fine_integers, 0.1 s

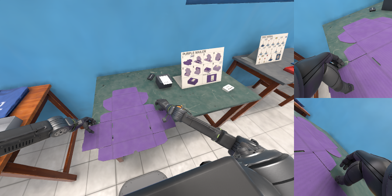R 525 -221 802, 46 12 -88, 85 23 47, 26, tips 13 20 105, 18 59 105, 3 58 105, -11 59 102, -23 61 92. L 482 221 805, -19 -37 -91, -98 1 20, 57, tips 13 -4 104, 18 -74 106, 3 -74 105, -11 -72 103, -23 -76 91. Base. Camera 122 -22 1373, 65 -19 -73, -27 -96 0
52539,-22136,80155,16947,22076,5494,2568,1265,2025,10477,1772,5861,10523,312,5846,10505,-1069,5935,10208,-2338,6095,9162,48197,22118,80480,19614,-18974,1739,5717,1277,-437,10447,1764,-7423,10567,346,-7405,10488,-1119,-7243,10253,-2281,-7646,9107,0,0,0

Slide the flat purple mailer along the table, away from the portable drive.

52733,-22133,79804,16978,22117,5438,3665,1285,977,10564,1769,5892,10509,309,5883,10504,-1072,6006,10209,-2332,6116,9163,48350,22126,80203,19582,-18883,1644,5747,1285,-432,10447,1764,-7353,10563,343,-7411,10483,-1183,-7112,10312,-2270,-7637,9109,-58,-51,-5
